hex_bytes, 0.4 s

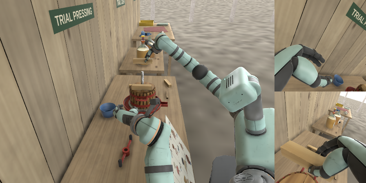R 53 398 1152, -50 87 6, 11 -1 99, 25, tips 14 18 104, 20 56 105, 6 55 105. L -42 375 551, 7 29 95, 100 0 -7, 34, tips 13 -15 105, 20 -62 105, 6 -63 105. Base. Camera 816, -1 48 87, 100 2 0

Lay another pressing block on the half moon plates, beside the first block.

68F815A8982A8317C2E108008008008008008008008008007FE7FD7FD80080080092B800800800800800800800800800801800802
